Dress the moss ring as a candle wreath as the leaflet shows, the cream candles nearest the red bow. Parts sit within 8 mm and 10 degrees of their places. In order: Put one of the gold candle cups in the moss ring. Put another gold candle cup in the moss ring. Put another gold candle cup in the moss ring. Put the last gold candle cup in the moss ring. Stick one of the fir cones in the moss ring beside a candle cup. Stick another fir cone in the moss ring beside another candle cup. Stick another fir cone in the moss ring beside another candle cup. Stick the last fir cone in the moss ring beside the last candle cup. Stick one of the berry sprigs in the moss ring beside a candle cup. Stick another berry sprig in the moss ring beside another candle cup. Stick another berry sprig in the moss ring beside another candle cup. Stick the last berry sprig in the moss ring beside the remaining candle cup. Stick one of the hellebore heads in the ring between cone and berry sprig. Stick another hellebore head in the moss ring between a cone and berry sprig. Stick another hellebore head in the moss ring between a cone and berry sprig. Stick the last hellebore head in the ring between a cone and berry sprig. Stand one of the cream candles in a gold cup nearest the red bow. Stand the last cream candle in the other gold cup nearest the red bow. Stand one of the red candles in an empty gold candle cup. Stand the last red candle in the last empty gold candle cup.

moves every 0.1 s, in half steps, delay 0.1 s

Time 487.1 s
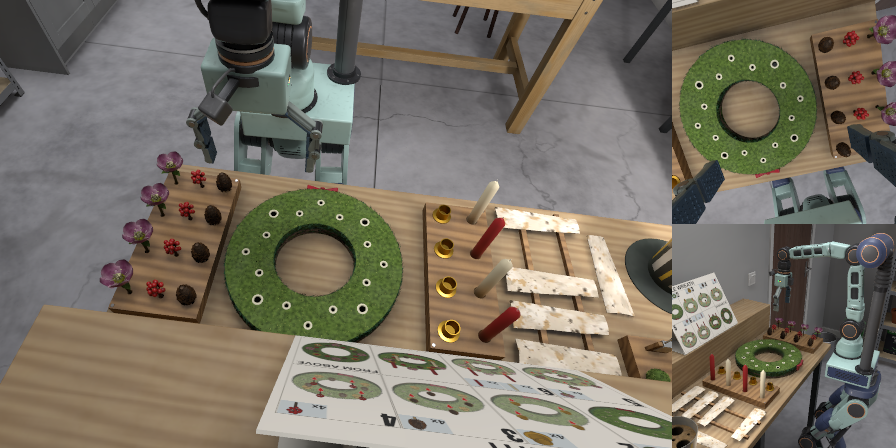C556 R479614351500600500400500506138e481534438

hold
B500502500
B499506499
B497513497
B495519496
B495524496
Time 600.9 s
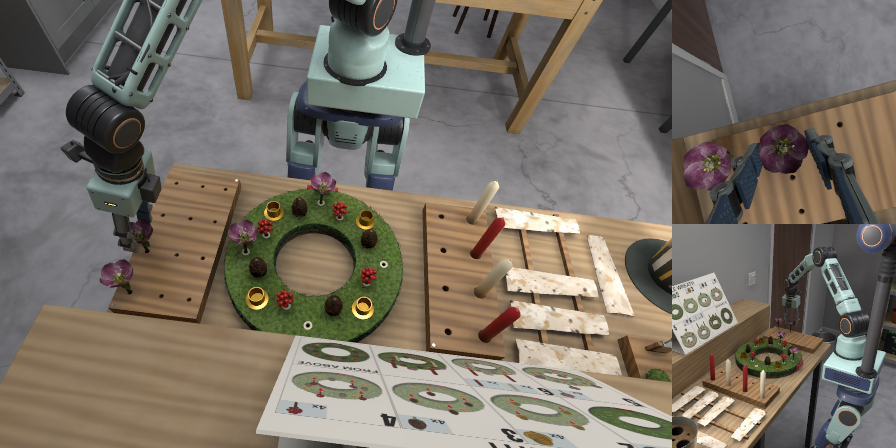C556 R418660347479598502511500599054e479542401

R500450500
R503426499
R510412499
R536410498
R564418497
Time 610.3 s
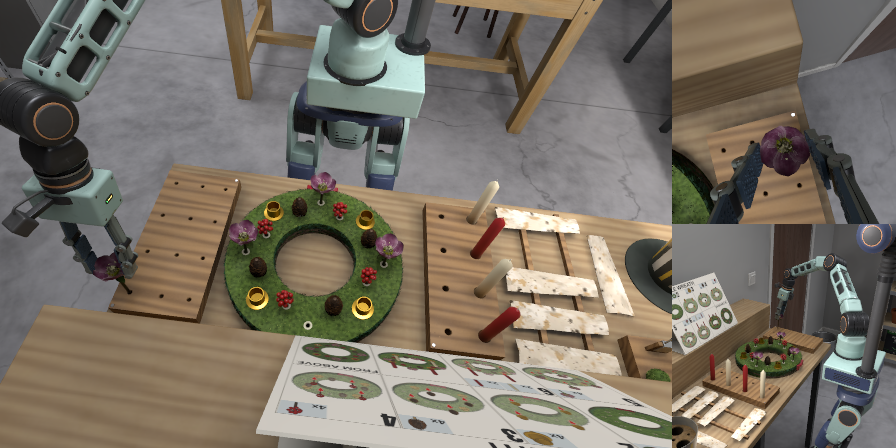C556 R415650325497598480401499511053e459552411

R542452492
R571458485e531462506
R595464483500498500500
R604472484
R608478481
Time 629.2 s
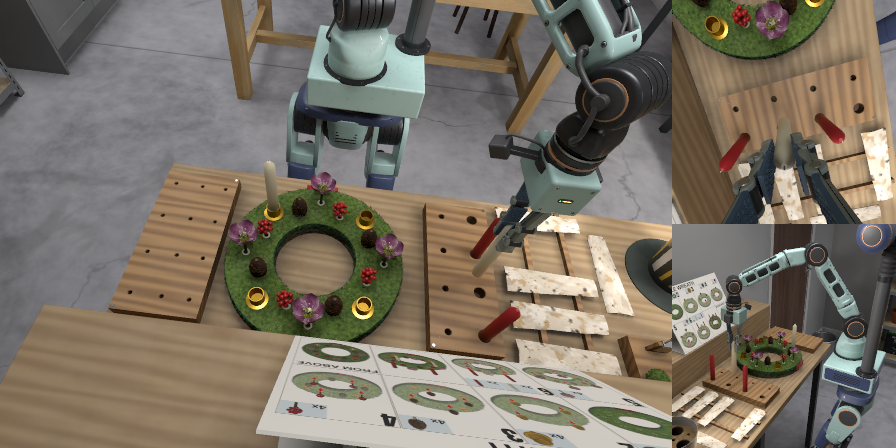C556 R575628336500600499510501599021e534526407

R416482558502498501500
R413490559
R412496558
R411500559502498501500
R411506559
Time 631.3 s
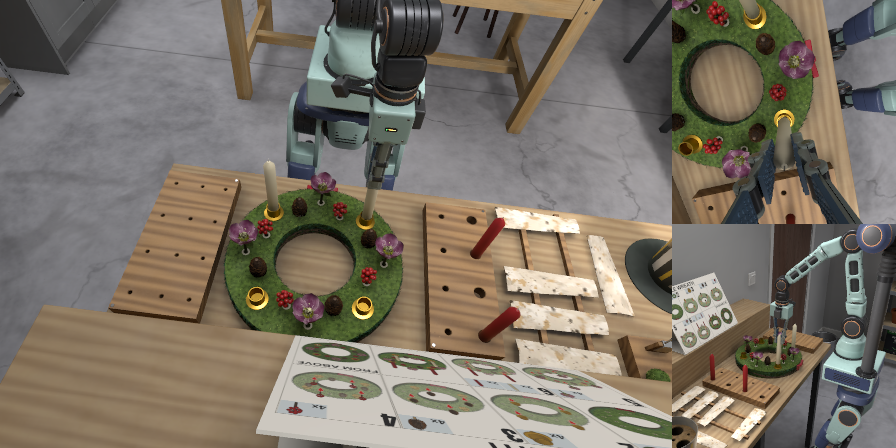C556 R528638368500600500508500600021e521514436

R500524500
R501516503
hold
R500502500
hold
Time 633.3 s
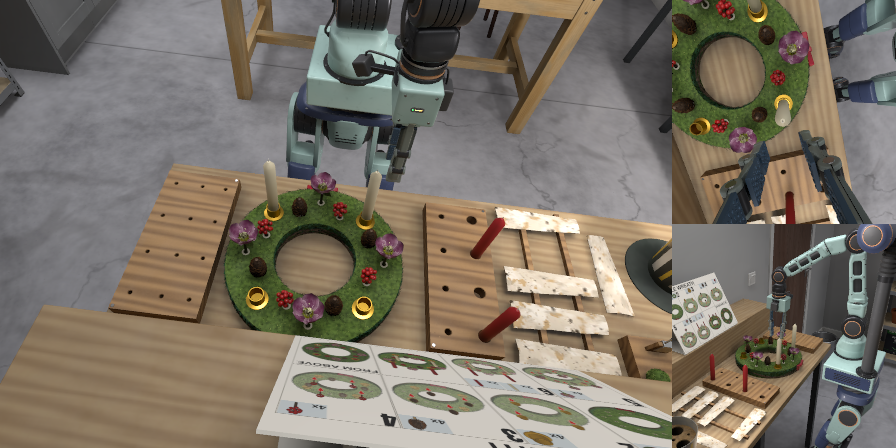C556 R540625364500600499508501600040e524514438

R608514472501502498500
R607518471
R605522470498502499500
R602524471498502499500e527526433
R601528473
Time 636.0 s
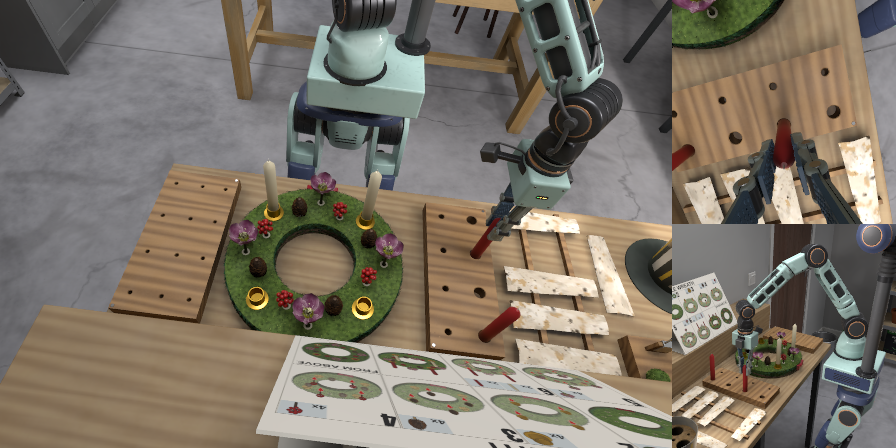C556 R588651351500600500511500599021e541530404

R500452500
R500434500
R497428498
R475426491
R449432484
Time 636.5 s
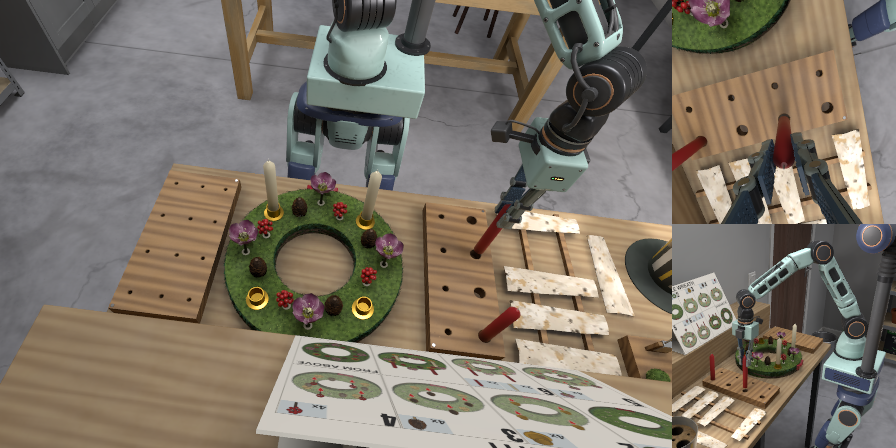C556 R587636351500600500511500599021e537524411

R422446478500500500500
R407460474
R397472471
R394478471501498503500
R394482471
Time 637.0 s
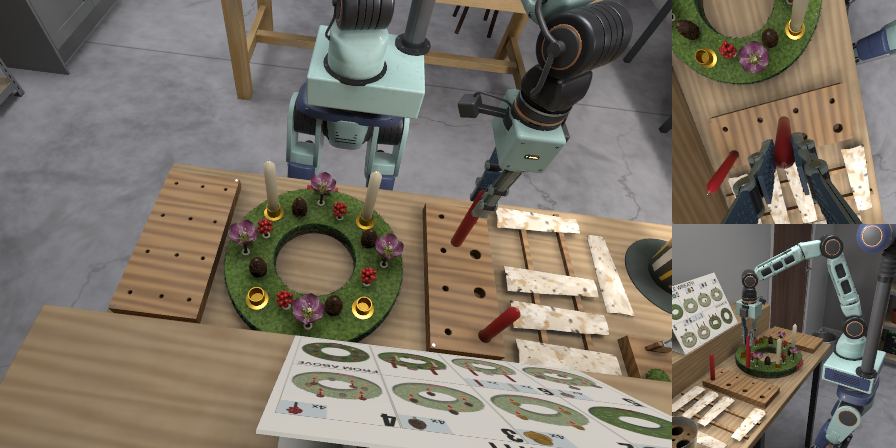C556 R564624344500600500511500599021e528520417

R394484471
R391488469500500500500e464498498
R392490470
R394492471
R392494470499498502500
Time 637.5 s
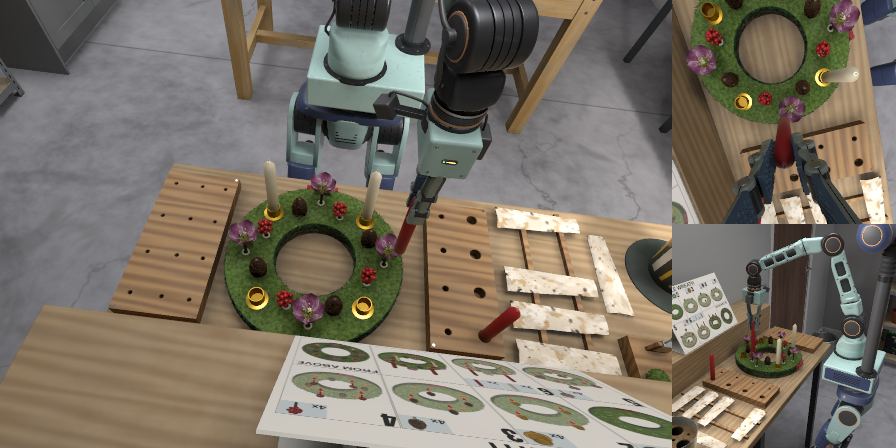C556 R534620337500600500510500600021e519520417

R392498470
R390502471
R392504470
R392506470
R392510470499498502500
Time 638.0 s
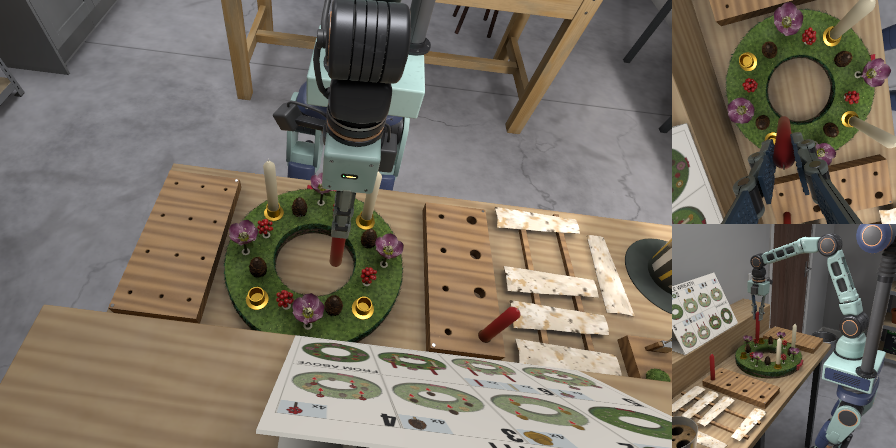C556 R505620329500600500509500600021e510524410

R396516472
R398526473
R407534474
R438536483
R466534492
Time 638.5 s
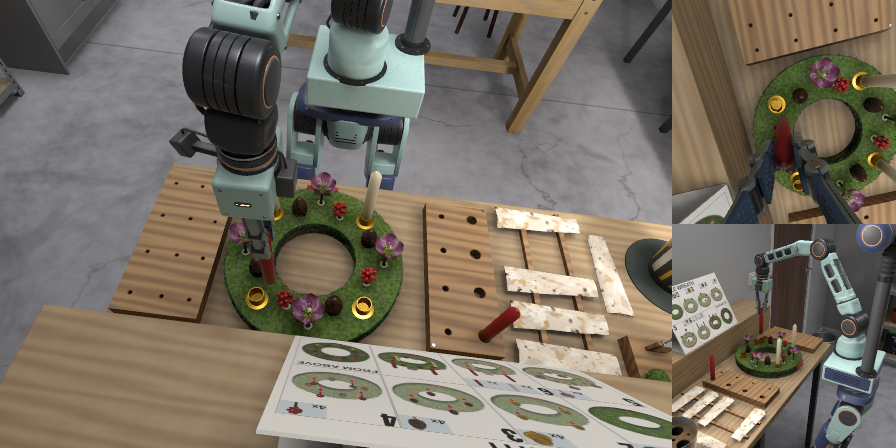C556 R478626321500600500508500600021e500532401

R488520497499498502500
hold
R500500500500500500500
hold
R503502499
R503516499e492504498
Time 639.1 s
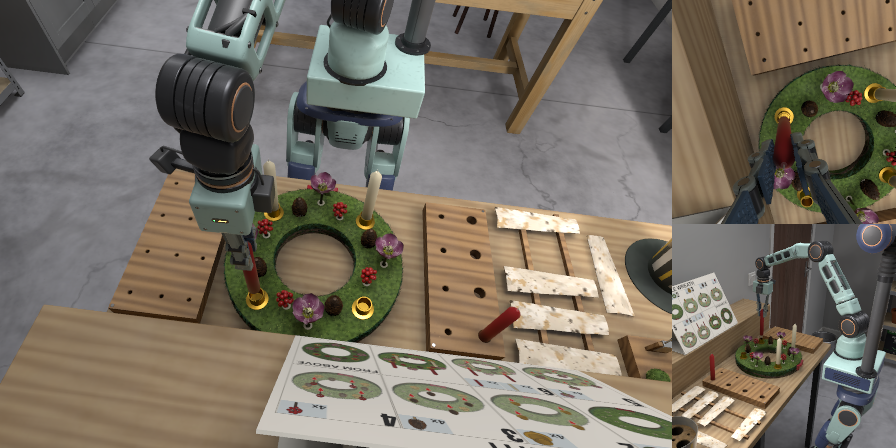C556 R475630321499600500507500600021e500533400

R500528500
R498528499
R501522498
R502520501
R502520501
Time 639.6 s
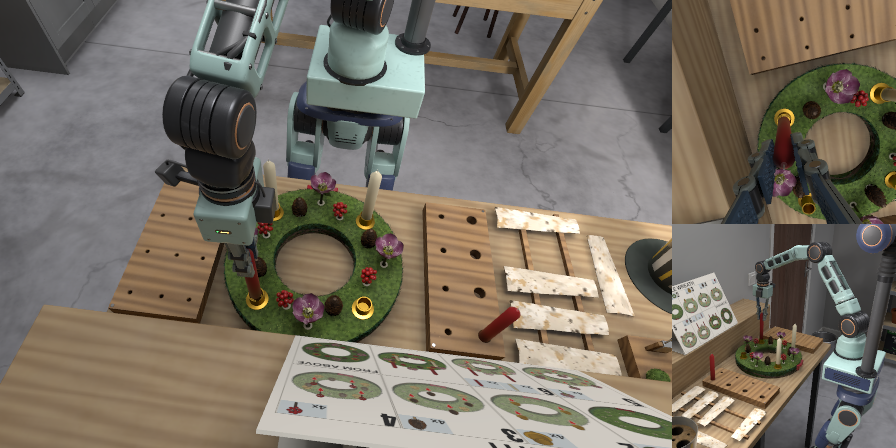C556 R475636321499600500507500600021e498534398

R502524501
R500524500
R500514500
R500504500
hold
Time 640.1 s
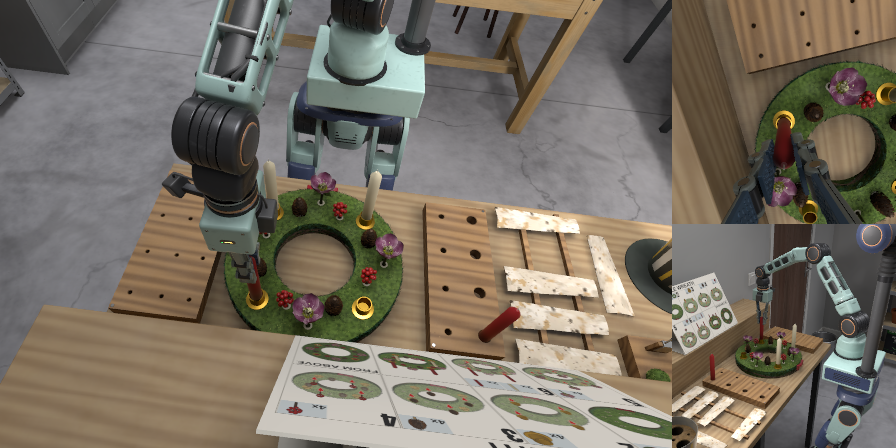C556 R476641321499600500507500600021e498535397

hold
R500500500500500500519
hold
R500498500
R500492500
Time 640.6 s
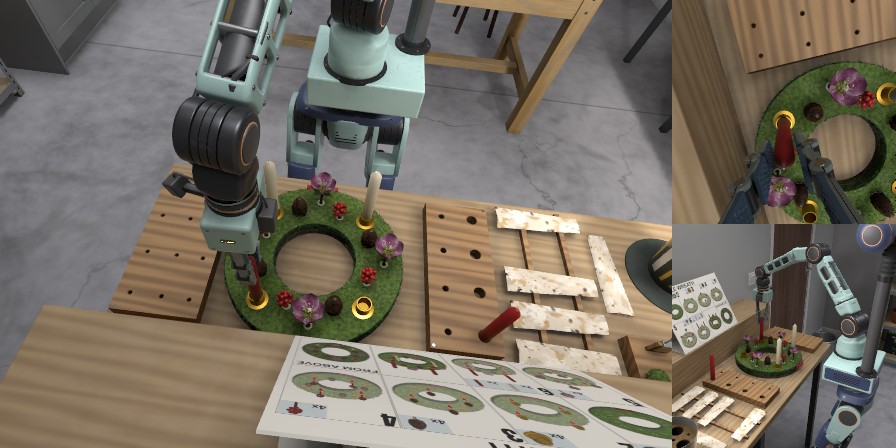C556 R476641321499600500507500600039e498535397

R500472500
R501452498
R503442499
R510448499
R541462493
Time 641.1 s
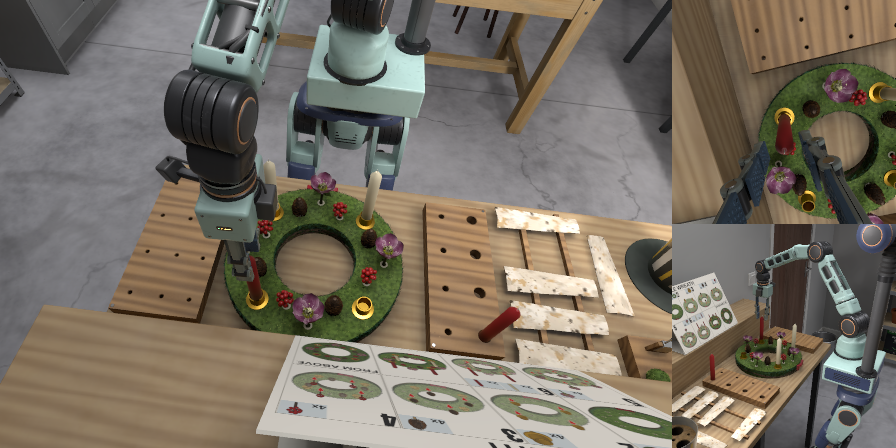C556 R476631321499600500507500600040e500532401

R576478488
R600492486
R605498486500502500500
R607502486
R609504487e531504490
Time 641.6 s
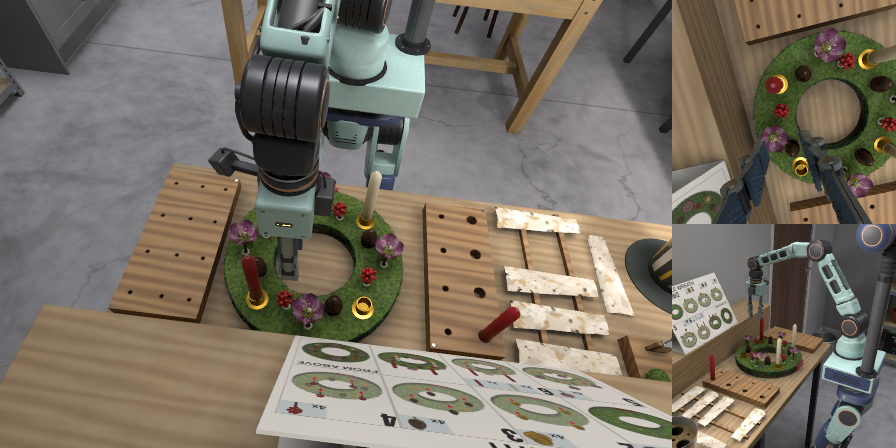C556 R499627317499600500508500600040e510530400

R609506487
R607506486501502498500
R607506486
R607508486
R607508486
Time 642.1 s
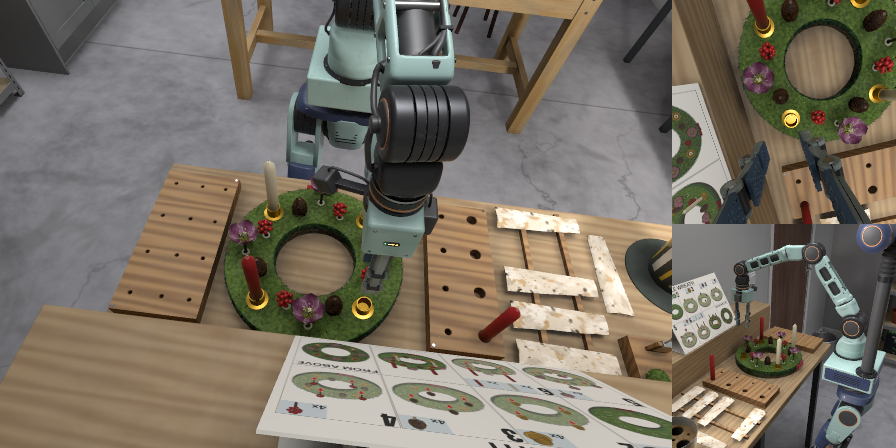C556 R529628314499600500509500600040e520533396

R607510486
R607510486498502499500
R606512487
R609512487
R606514485500502500500
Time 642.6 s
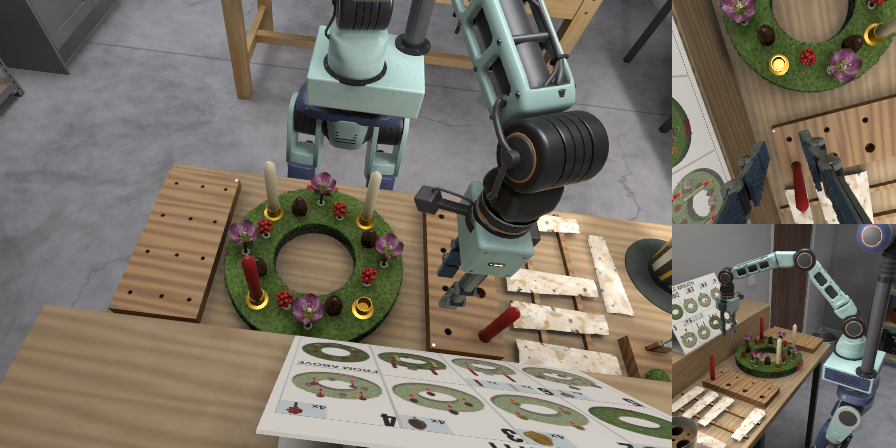C556 R558631310499600500510500600040e533540389

R605516486e546542471
R595518488
R572516491
R546514492
R523508497
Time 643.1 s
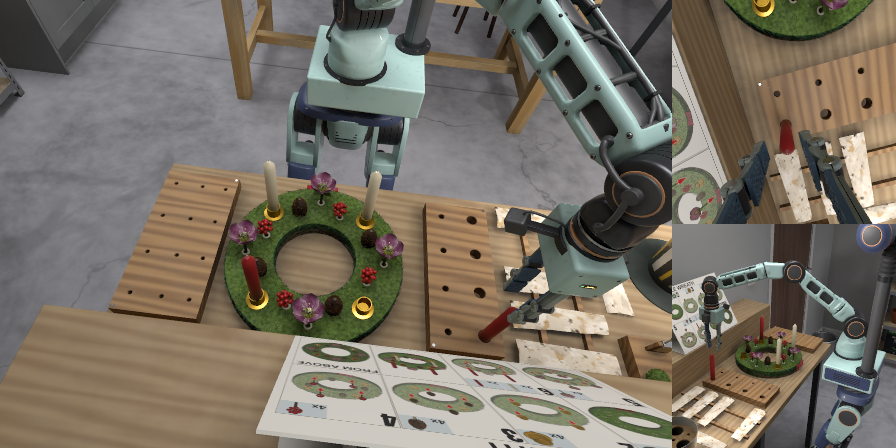C556 R583635307499600500511500599040e545551383

R505502499
hold
hold
R497518501
R497538501
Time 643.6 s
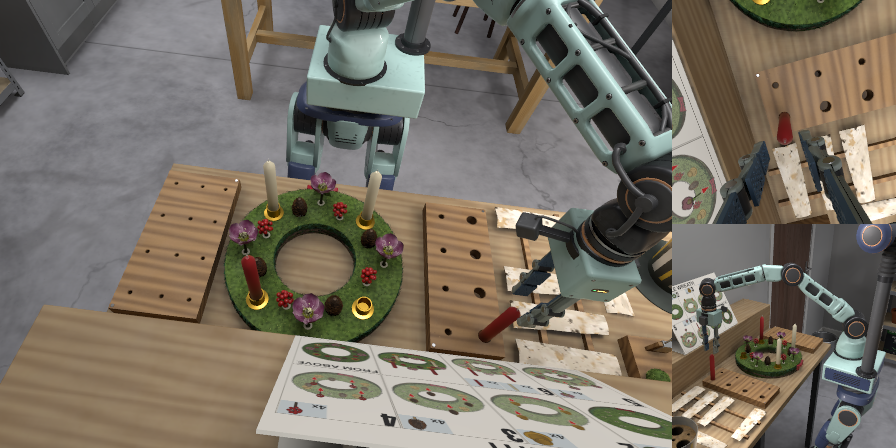C556 R584636306499600500511500599040e545551383

R497552501
R500552500
R499544502
R500534500498500499476
R500520500
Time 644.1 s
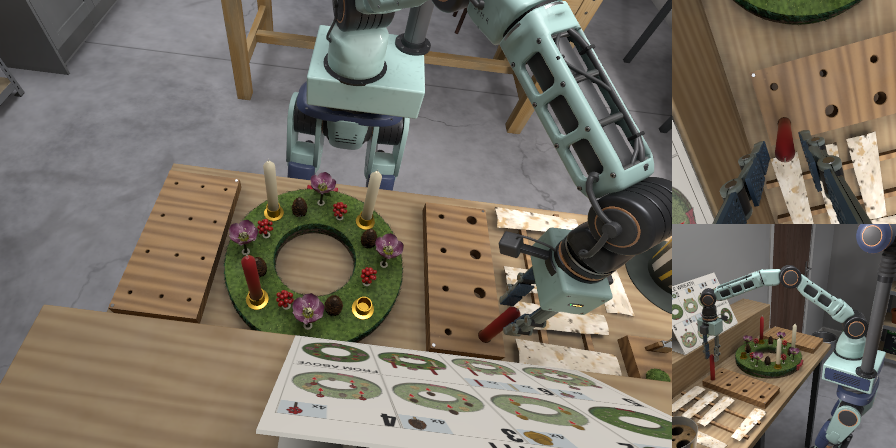C556 R584649306499600500511500599040e546554381

hold
R500500500
hold
hold
R500500500500500500493
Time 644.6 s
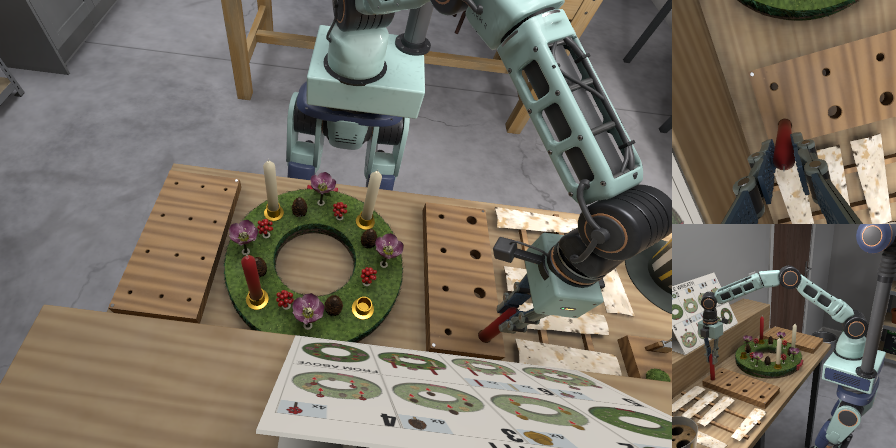C556 R584651306500600499511501599021e546554381

R500500500500500500504
hold
hold
R500474500
R500448500
R500430500
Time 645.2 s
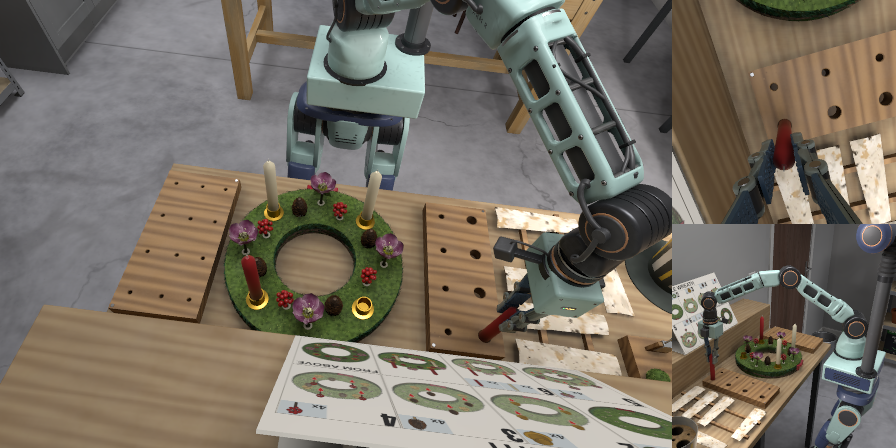C556 R584647306500600499511501599021e545552382

R497434501
R476440505
R450452511
R420466514
R399476518502498501500
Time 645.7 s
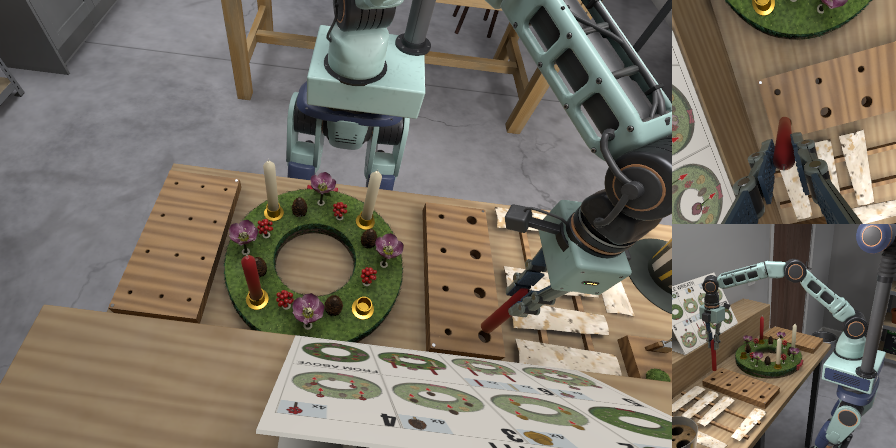C556 R577632308500600499511501599021e539543387

R389484521e437456529
R388488523502498501500
R390492522
R389496521502498501500
R394500520
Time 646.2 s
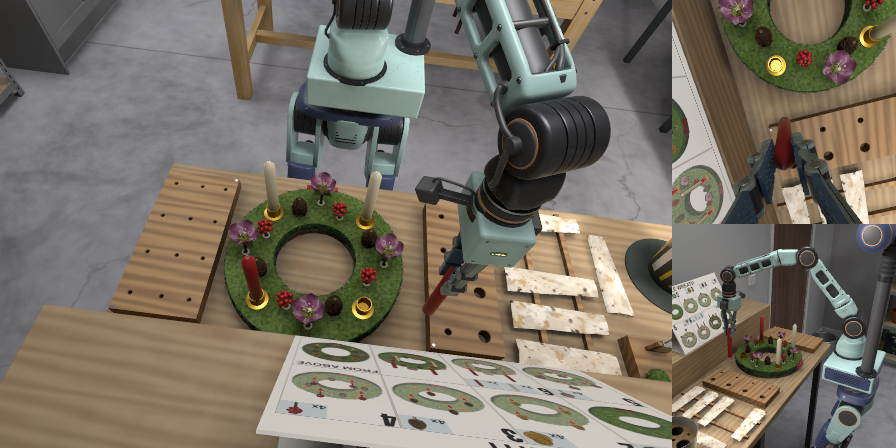C556 R547628314500600500509500600021e524533396

R401502519500498500500
R424508516
R448510510
R475508504
hold
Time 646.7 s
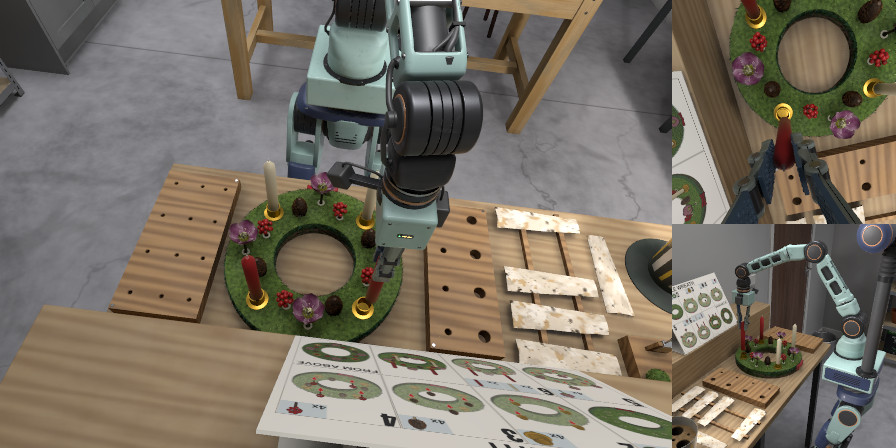C556 R526630318500600500508500600021e517530399

hold
hold
R499516497
R499530497
R499532497
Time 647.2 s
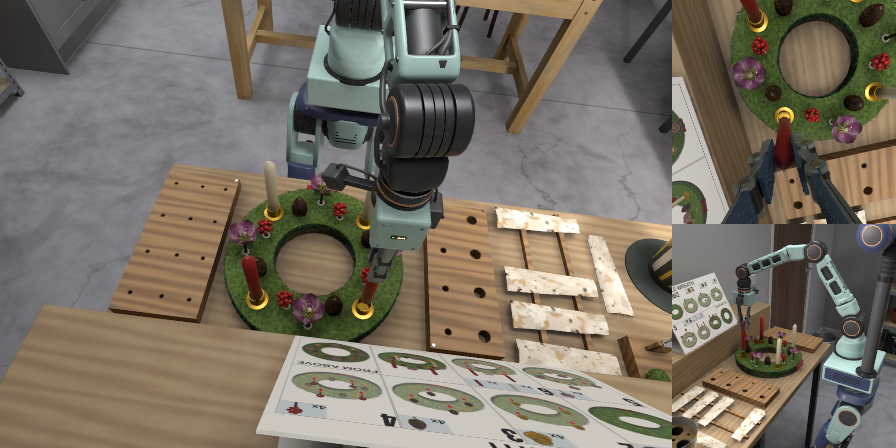C556 R525632317500600500508500600021e518531398

R500524500
R500518500
R500520500
R500524500
R502524501
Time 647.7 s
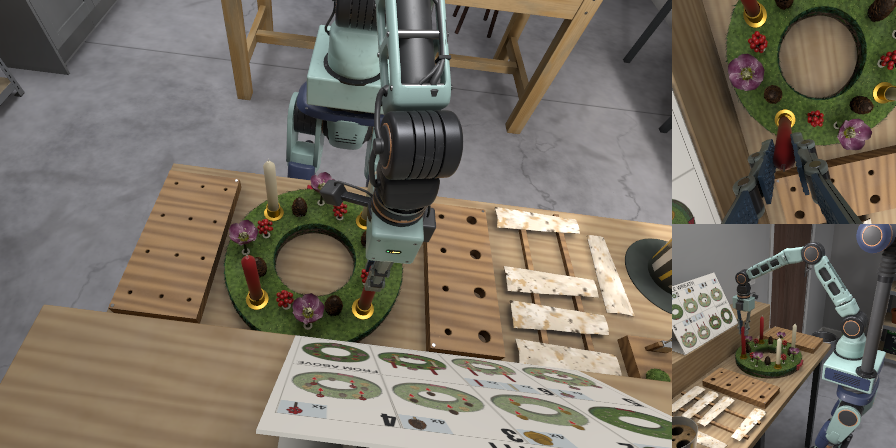C556 R525639317500600500508500600021e518533396

R502516501
hold
hold
R500500500500498500519
hold
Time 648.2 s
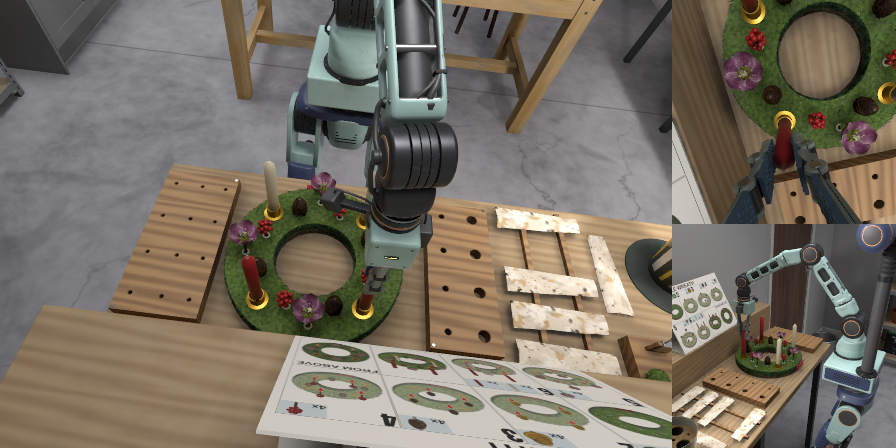C556 R525641317500600500508500600021e518533395

R500498500
R500492500
R500476500
R500460500
R500446500
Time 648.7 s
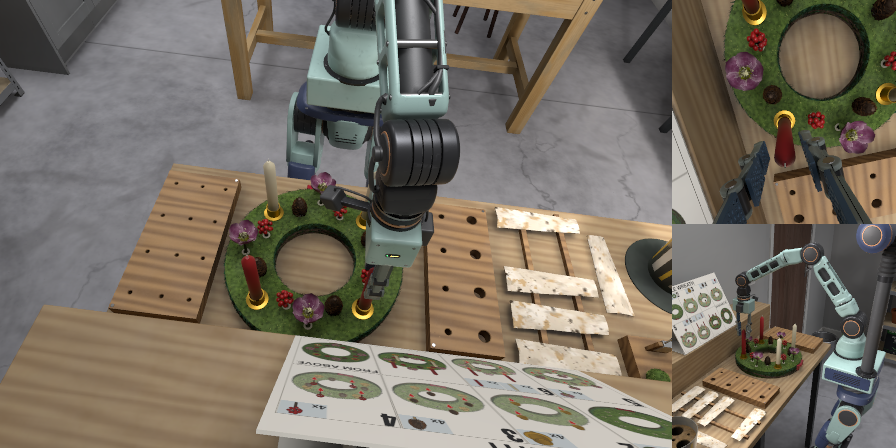C556 R525638317500600500507500600040e518532397

R503440499
R524442502
R551450508
R574460512
R583470516e521496508
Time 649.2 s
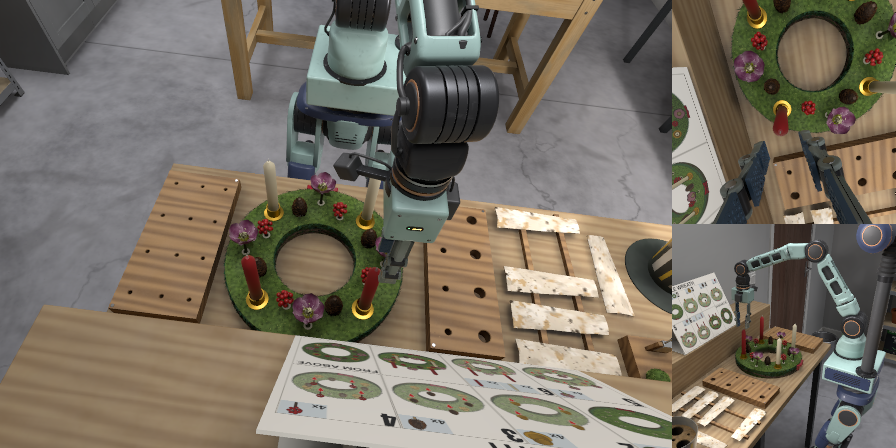C556 R533623318500600499507501600040e522528402

R583480513
R576488512
R561500510
R539508509
R514506504
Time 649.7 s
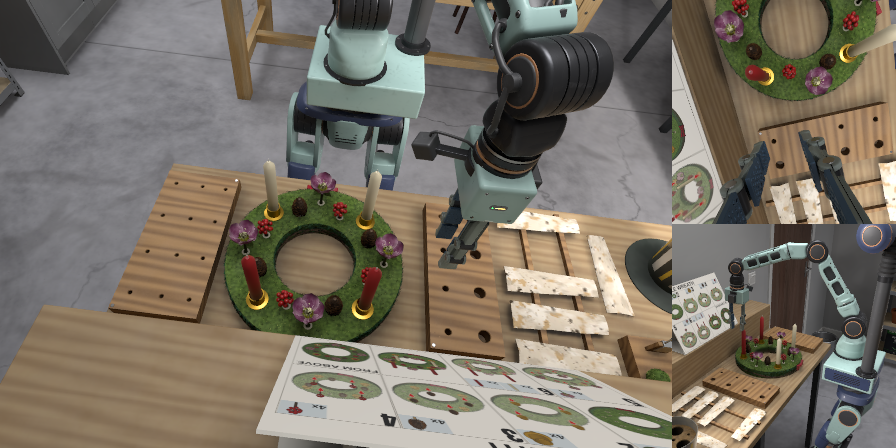C556 R552620322499600500507500600040e527528402

R504502500
hold
hold
hold
hold
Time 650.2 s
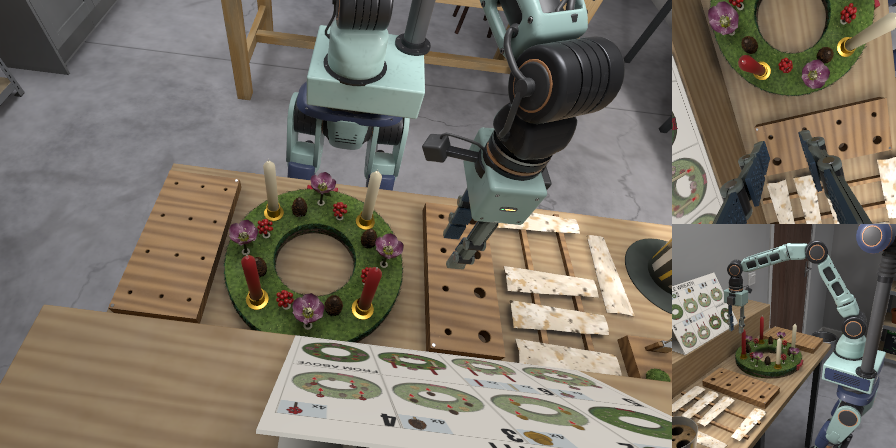C556 R554620322500600500507500600040e527528402

hold
hold
hold
hold
hold
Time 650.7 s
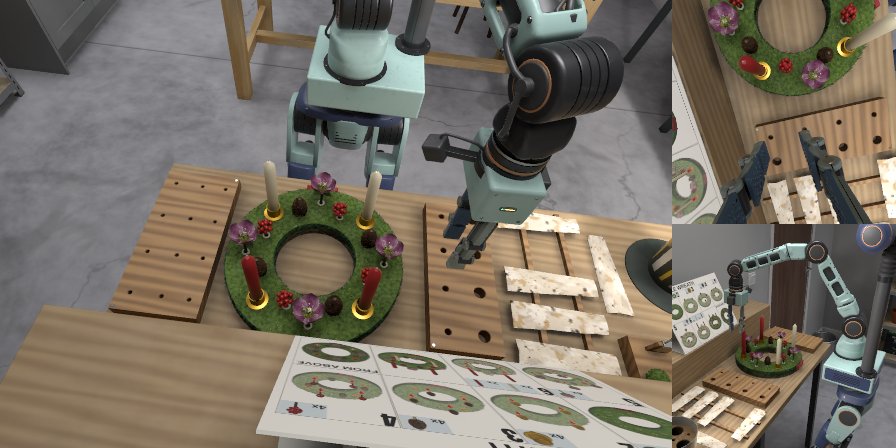C556 R554620322500600500507500600040e527528402

hold
hold
hold
hold
hold
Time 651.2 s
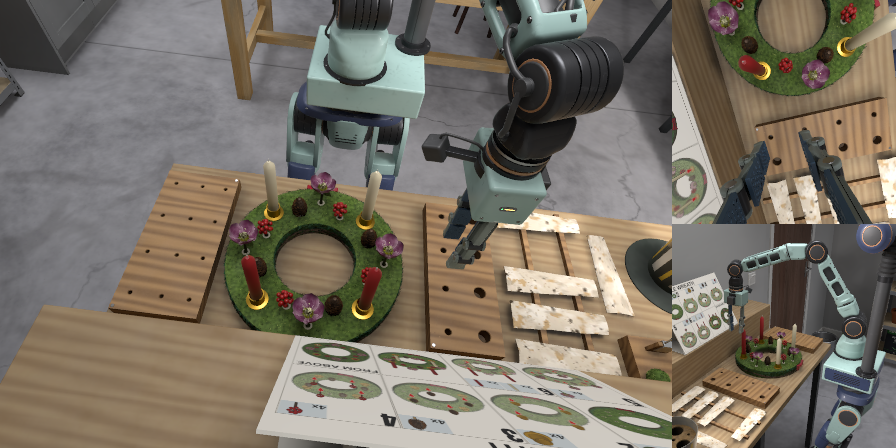C556 R554620322500600500507500600040e527528402

done
